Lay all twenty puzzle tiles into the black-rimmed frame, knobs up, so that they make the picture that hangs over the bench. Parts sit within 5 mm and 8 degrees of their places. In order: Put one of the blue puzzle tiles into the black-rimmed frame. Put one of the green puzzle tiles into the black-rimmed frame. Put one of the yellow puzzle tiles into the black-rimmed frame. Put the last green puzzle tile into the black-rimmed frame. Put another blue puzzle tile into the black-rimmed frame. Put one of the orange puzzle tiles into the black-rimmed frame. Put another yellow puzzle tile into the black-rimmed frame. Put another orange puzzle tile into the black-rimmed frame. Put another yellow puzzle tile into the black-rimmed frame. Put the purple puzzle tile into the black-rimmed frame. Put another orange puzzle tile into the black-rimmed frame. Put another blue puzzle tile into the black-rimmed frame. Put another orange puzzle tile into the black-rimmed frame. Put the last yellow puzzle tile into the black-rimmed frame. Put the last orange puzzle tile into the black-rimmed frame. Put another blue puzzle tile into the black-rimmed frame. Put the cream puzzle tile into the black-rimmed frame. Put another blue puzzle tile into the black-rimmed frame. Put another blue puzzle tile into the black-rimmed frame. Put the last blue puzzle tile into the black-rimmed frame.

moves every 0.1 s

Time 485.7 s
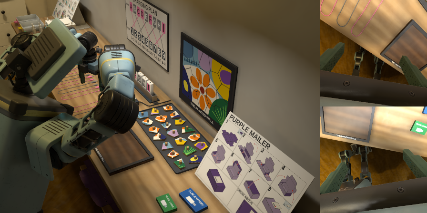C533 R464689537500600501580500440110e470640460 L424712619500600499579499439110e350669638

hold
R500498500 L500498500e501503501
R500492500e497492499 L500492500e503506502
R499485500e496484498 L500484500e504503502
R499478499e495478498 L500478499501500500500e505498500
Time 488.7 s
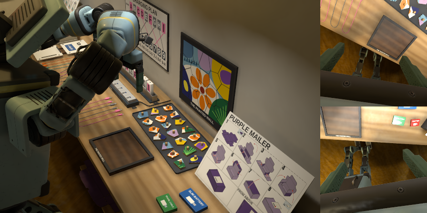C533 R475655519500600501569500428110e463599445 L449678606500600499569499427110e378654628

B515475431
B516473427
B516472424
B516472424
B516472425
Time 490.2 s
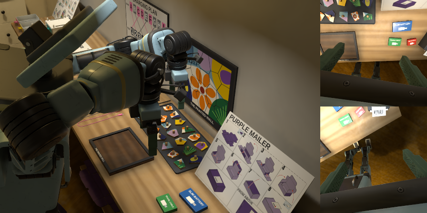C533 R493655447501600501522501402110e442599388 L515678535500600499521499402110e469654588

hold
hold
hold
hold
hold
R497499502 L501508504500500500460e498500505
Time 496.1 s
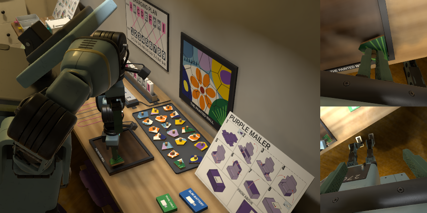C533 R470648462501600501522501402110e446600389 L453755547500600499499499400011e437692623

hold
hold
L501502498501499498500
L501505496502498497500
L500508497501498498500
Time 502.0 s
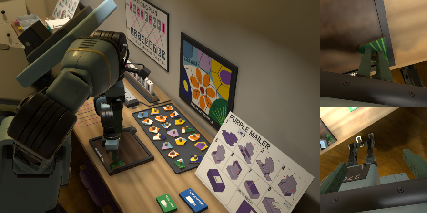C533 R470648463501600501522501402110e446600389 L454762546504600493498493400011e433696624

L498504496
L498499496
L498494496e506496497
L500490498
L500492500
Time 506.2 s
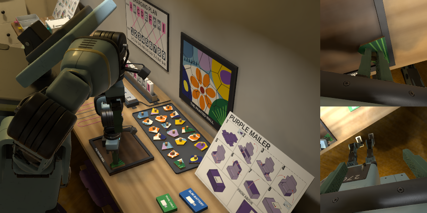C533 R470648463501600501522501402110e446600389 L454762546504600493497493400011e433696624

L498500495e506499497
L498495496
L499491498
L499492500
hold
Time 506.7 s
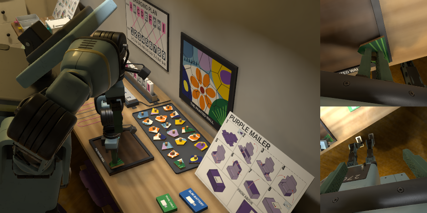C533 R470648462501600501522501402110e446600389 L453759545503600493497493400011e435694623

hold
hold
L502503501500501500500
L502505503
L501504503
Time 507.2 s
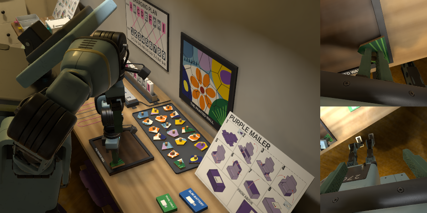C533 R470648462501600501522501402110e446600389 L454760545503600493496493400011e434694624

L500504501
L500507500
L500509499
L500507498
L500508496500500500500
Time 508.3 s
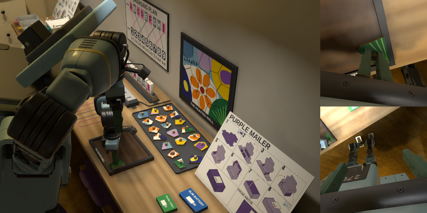C533 R470648463501600501522501402110e446600389 L454762546504600493496493400011e433695624

L498495495
L499491498
L500492500
hold
hold
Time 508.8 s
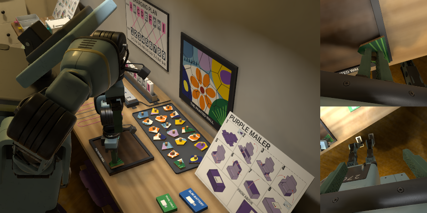C533 R470647462501600501522501402110e446600389 L453759545503600493496493400011e434695623

hold
L500501503505499502500
L500503506509499504500
L500503505506499503500
L500502502
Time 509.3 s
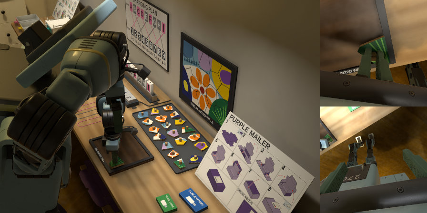C533 R470648462501600501522501402110e446600389 L453760546499600501497501400011e437695621

L500505501
L500509500
L500508498e503502497
L500504496e505501496
L499503497e502501497
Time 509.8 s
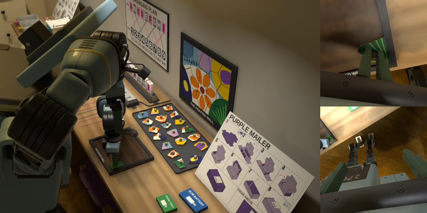C533 R470648462501600501522501402110e446600389 L453763546499600502498502400011e438696620

L498503497
L498503497500500500500
hold
hold
hold
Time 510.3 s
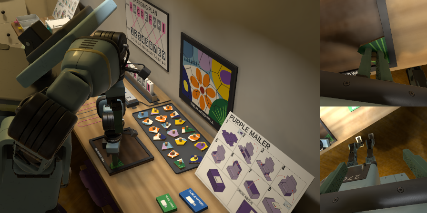C533 R470648463501600501522501402110e446600389 L453763546499600502498502400011e438696620

L498499497
L498494497
L500489498
L500487499
L500492500
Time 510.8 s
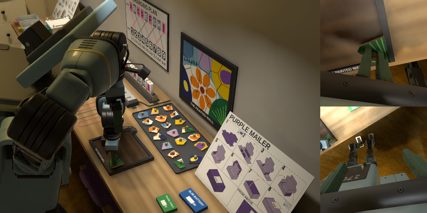C533 R470648462501600501522501402110e446600389 L453759545499600502498502400011e439695620

hold
L500500500
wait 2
L500501502499500499500
L501503504498500499500
hold
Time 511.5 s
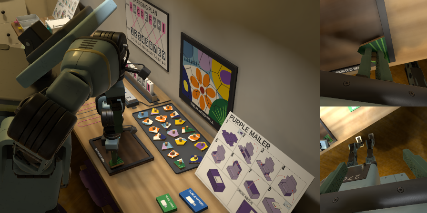C533 R470648462501600501522501402110e446600389 L453759546500600500498500400011e437694621

L500502501
L500505500
L500509499
L500508498
L500505497
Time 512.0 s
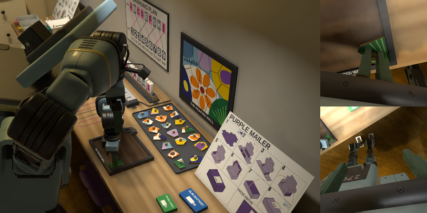C533 R470648462501600501522501402110e446600389 L453762546500600500498500400011e437696621

L499503498
L498502498
hold
L499501499
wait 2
L499501499500500500510
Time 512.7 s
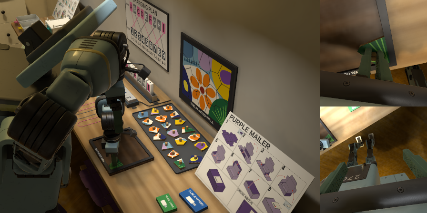C533 R470648462501600501522501402110e446600389 L452763545500600500498500400011e437697620

hold
hold
hold
L500495500
L500487500
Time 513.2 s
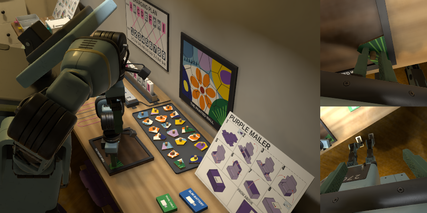C533 R470648462501600501522501402110e446600389 L452762545500600500498500400021e437696620

L505482500
L511482500
L523487501
L538494502e513488495
L551498502e517489491
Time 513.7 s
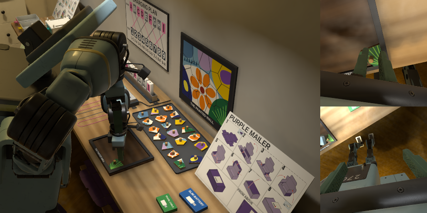C533 R470648462501600501522501402110e446600389 L459755546500600500498500400021e441691620

L558499501e519492487
L559500501e520494484
L560499502e520494481
L560500502e521495478
L561500502500501500500e522495475
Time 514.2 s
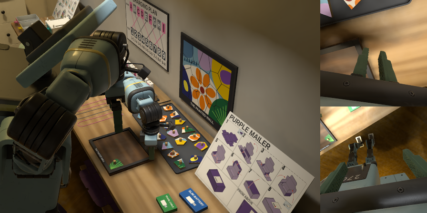C533 R470647462501600501522501402110e446600389 L494755546500600500498500400021e452688610

L558500501e521496473
L554499501e520496471
L544504501
L529512501
L516513501
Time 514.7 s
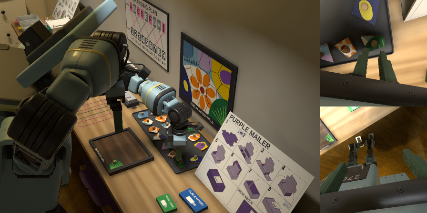C533 R470648462501600501522501402110e446600389 L520757547499600500497500400021e462687595

L506508501
hold
hold
hold
L500507500499500500500
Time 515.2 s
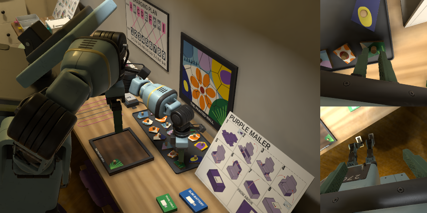C533 R470648462501600501522501402110e446600389 L521759547500600500497500400021e462688594

L500513499
L500513499
L501510499
L500507500
hold
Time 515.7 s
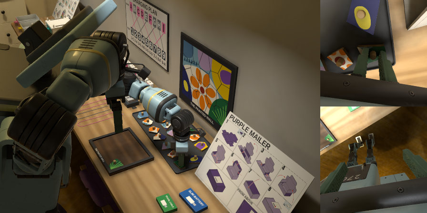C533 R470648462501600501522501402110e446600389 L521765547500600499497499400021e462691592

hold
hold
L500499500500500500493
hold
hold
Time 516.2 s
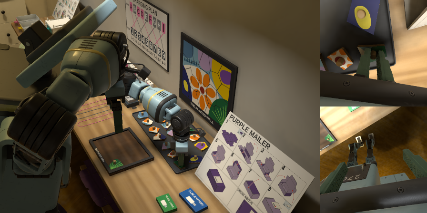C533 R470648462501600501522501402110e446600389 L521764547500600499497499400014e461691593

L500500500500500500495
hold
L500501500500500500496
hold
L500500500500500501496
L500496500
R500500500 L500487500
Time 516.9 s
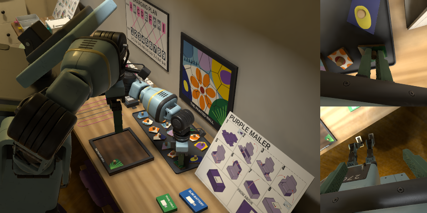C533 R470648462501600501522501402110e446600389 L521764547499600499497499400011e462691592

L496479500
L488476501
L475482502e492490523
L460491503500500500500
L447499504
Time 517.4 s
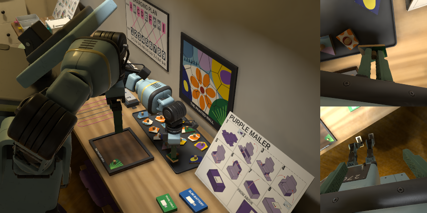C533 R470648462501600501522501402110e446600389 L514754547500600499497499400011e458686603

L440501504
L436501504e474502531
L436501504500499500500e474501528
L438501504
L442502504
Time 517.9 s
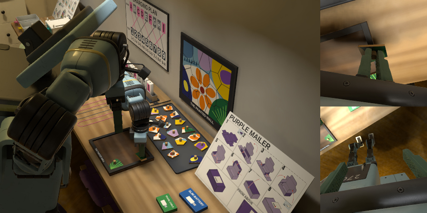C533 R470648462501600501522501402110e446600389 L478754550501600499498499400011e444688619

L454502503
L469504502
L483504501
hold
L499500500
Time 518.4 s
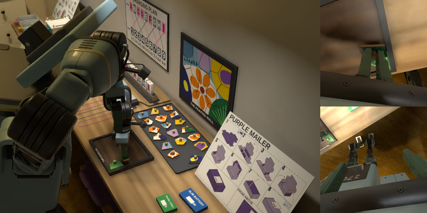C533 R470648462501600501522501402110e446600389 L463756551500600499498499400011e437690624

hold
hold
L500506500
L501512499
L500514499
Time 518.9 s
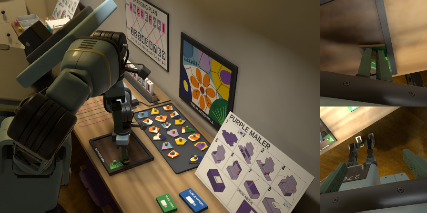C533 R470648462501600501522501402110e446600389 L463759551500600499498499400011e437691623

L500511500500499500500
L500508499
L499505497
L498503498
L499502499
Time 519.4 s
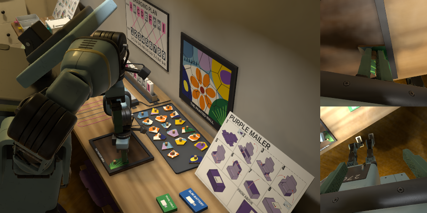C533 R470648462501600501522501402110e446600389 L462762550500600499499499400011e437694622

hold
hold
L500501499500500500510
hold
L500501500
hold
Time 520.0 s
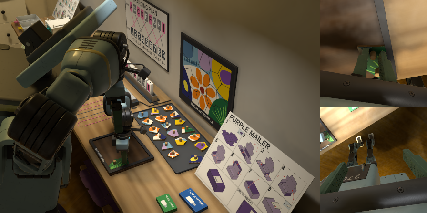C533 R470648462501600501522501402110e446600389 L462762550500600499499499400021e437694622

L500495500e502494501
L500487500
L503482503500503501500
L508483510500506502500
L518488521500513503500
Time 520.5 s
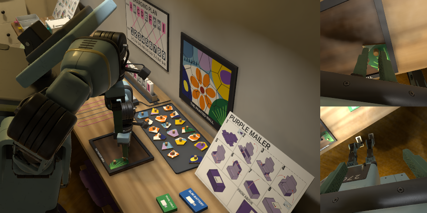C533 R470648462501600501522501402110e446600389 L465755553498600499492499400021e437689624

L529494535501521505500
L538498545502527507500
L543499549503531507500
L544500551504532507500
L544500552505533507500e514486494
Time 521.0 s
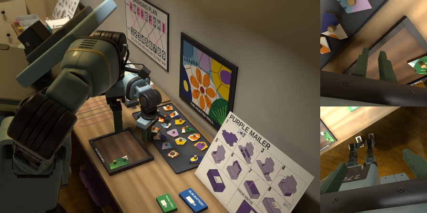C533 R470648462501600501522501402110e446600389 L487755578488599508442500418021e438681626

L546499553505534506500
L547499554506534505500
L546499554507534505500
L546500554508535504500
L545500552508533502500
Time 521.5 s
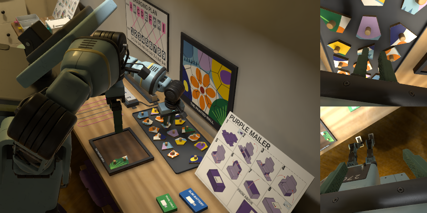C533 R470648462501600501522501402110e446600389 L512754607490596527405499468021e448677619

L542500549508531501500e515496486
L535503541507526500500e512499487
L524510527505518499500
L514514515503511499500
L506510506
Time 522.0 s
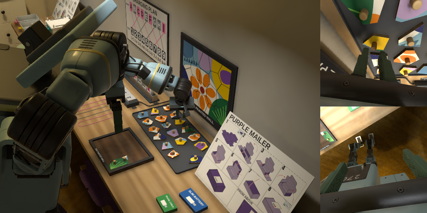C533 R470648462501600501522501402110e446600389 L526758623500593537400500503021e454678612

hold
hold
hold
hold
L500506500
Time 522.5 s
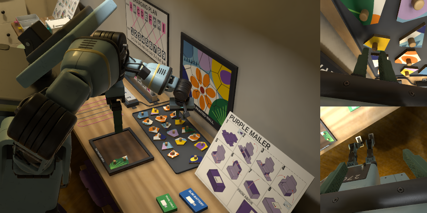C533 R470648462501600501522501402110e446600389 L526759623501593537400500503021e454679612

L499512500
L499513500
L500510500
L500506500
hold
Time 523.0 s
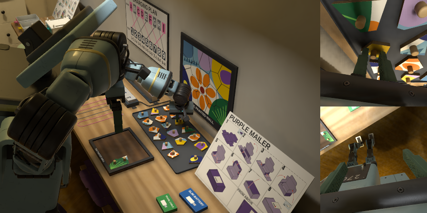C533 R470648462501600501522501402110e446600389 L525764623501593537400500503021e454682610

hold
L500500500500501500493
hold
L500500500500500500500
L500500500500499500495
hold
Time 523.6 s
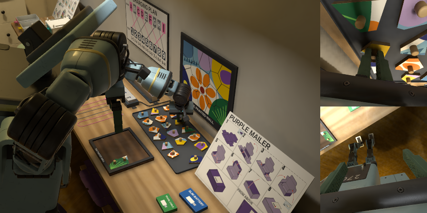C533 R470648462501600501522501402110e446600389 L525764623501593537400500503011e454682610

L500500500500500500496
hold
L500500500500500500496
L500499500
L500491500
L500483499
L495477494500495500500
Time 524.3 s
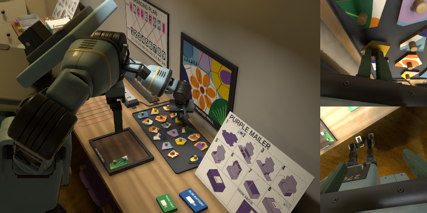C533 R470648462501600501522501402110e446600389 L525760623501593537400500503010e453680612

L489477486500488500500
L479484474500477500500e499489504
L470495463500467501500
L464500454500460501500
L460501450500456501500
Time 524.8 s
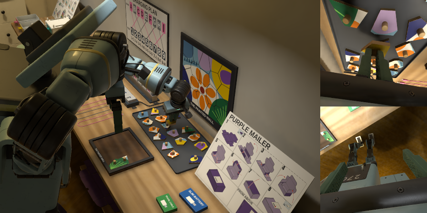C533 R470648462501600501522501402110e446600389 L513754608484593534410500457010e453677614

L459501449500455500500e497507502
L458501449499455500500e494507505
L459501449499455501500e491510506
L459500449499454501500e489512508
L458501448499455501500e486512511
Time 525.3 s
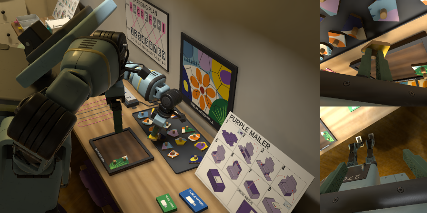C533 R470648462501600501522501402110e446600389 L491753580465593511472500404010e449681617

L459501449499455501500
L462501452499458500500
L466501457499462500500
L475503468499472500500
L484504480499482501500
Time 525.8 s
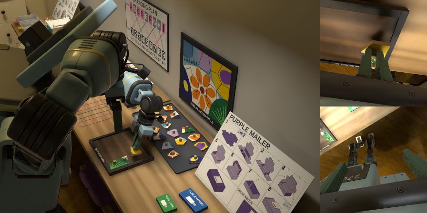C533 R470648462501600501522501402110e446600389 L472754557466593485541500409010e440687622

L493503490499491501500
L498501497499497500500
hold
hold
L500507500500501500500
